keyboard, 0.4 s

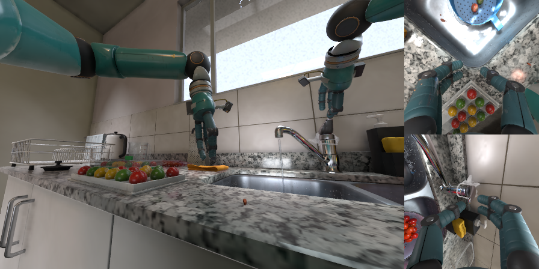R 401 -145 409, 40 57 72, 28 -82 49, 21, tips 0 -20 145, 12 19 147, -12 19 147. L 17 -7 332, 13 99 0, 20 -3 -98, 31, tips 0 24 146, 12 -23 146, -12 -24 147. Base. Head 29 -9. Camera 228, 0 -15 99, 100 0 0

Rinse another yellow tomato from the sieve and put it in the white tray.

L> d83 f40 s1 e5 l4
